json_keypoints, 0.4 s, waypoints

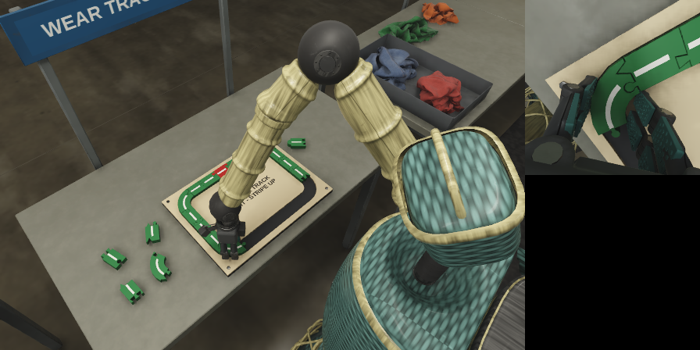R 529 72 38, 0 0 -100, 63 -78 0, 51. Base. Camera 83 425 1090, 42 -47 -78, -75 -67 0
{"arm": {"points": [529.6, 72.3, 157.6, 507.3, 99.5, 37.5, 551.6, 44.2, 37.6]}, "base": [0.0, 0.0, 0.000]}

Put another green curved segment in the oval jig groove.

{"arm": {"points": [529.7, 72.4, 157.7, 502.3, 105.3, 37.6, 556.8, 38.5, 37.8]}, "base": [0.2, 0.0, 0.000]}
